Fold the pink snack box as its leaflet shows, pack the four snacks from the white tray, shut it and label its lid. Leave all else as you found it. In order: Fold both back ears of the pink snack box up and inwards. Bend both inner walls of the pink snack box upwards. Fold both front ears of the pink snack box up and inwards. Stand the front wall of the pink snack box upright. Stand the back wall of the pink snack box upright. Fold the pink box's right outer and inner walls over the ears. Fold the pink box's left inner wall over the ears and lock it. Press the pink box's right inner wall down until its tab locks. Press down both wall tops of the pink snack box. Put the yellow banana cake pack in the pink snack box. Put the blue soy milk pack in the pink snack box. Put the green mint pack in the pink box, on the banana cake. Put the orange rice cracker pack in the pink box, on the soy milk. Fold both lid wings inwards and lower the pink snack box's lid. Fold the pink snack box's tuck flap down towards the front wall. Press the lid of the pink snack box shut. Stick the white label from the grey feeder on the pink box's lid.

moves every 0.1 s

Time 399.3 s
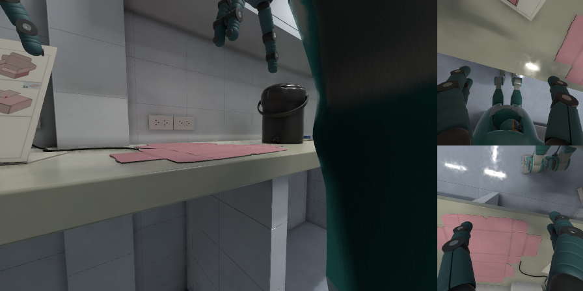C504 R514464322500600500434500425126t500425646i512574647m488574647e577443335 L427469293500600500566500575126t500575645i512426647m488426647e397441231 E452505

hold
R500498500 L500498500
R500493500e503491497 L500492500e501494500
R501486500e505482495 L501485499e502488500
R501480499501500501500e506474492 L501479499501500501500e503481499
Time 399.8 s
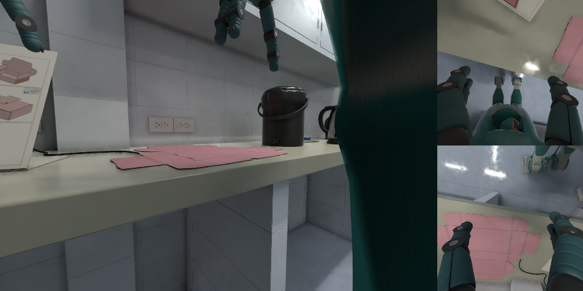C504 R514464321499600500434500425126t500425646i512574647m488574647e579442334 L427468292499600500566500575126t500575645i512426647m488426647e398442231 E452505

R501476499e508468488 L501475500e505478498
R501472500e508463485 L500472500e506475499
R500475500e507466488 L500475499e505476497
R500477499e506468489 L500476499e505475497
R500477500501500501500e507469488 L501477500e506475496
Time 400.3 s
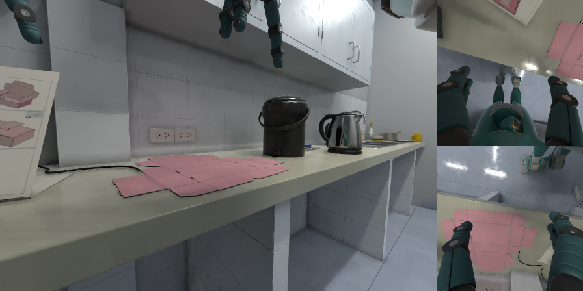C504 R516463320499600501434500425126t500425646i512574647m488574647e584435326 L428466291499600501566500575126t500575645i512426647m488426647e402440228 E452505

R500479500e507470488 L501479500501500501500e506477496
R501482499e507471489 L501481500e505478496
R501481499e507468488 L500480499e507477495
R501478500e507463484 L500478499e509474494
R501478500e507461482 L501478499e511473494
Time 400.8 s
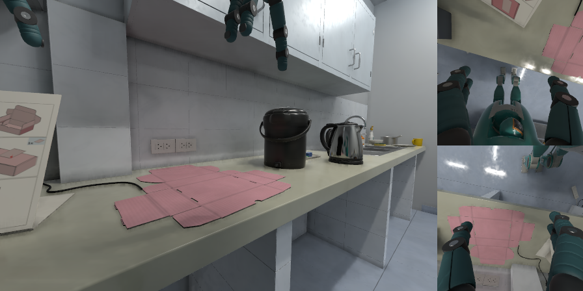C504 R518465318498600501434500425126t500425646i512574647m488574647e589432317 L430468289498600502566500575126t500575645i512426647m488426647e407442224 E452505

R500480500e506461481 L501480500e512475494
R500481500e505461480 L500481500e513476493
R499483501e503461479 L499484500e515478493
R498487501e500461479 L498488501e518480494
R498493502500500499500e497468483 L497496502499500499500e517487496
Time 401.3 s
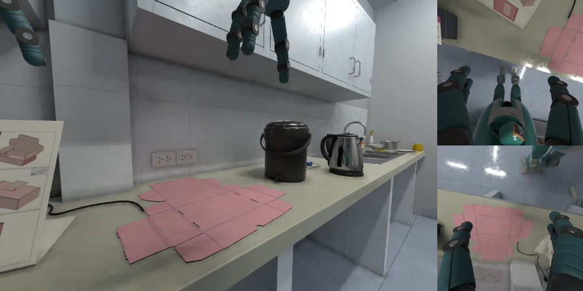C504 R518470318498600501434500425126t500425646i512574647m488574647e591424305 L431473289498600502566500575126t500575645i512426647m488426647e416444220 E452505

R497500503499500498500e494484493 L497504503498500498500e510496500
R498504503499500499500 L498508502
R499502502
L501494500
hold
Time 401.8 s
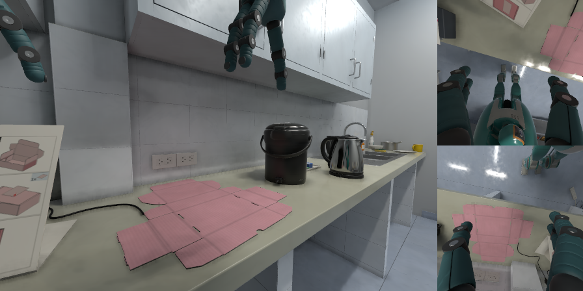C504 R517474319500600500434500425126t500425646i512574647m488574647e590423303 L430478289500600500566500575126t500575645i512426647m488426647e419446220 E452505

E513500
hold
hold
hold
hold
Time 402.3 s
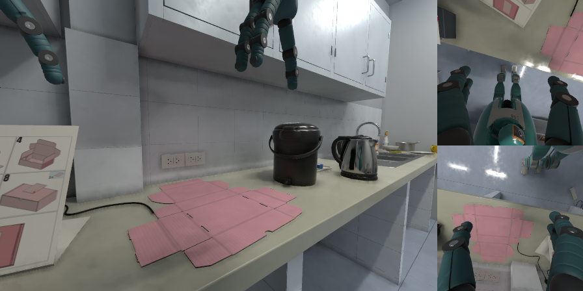C504 R522474318500600500430500428126t500425646i512574647m488574647e593423299 L433478292500600500570500572126t500575645i512426647m488426647e418446224 E454505

hold
hold
B500498500
B501495499
B502492498
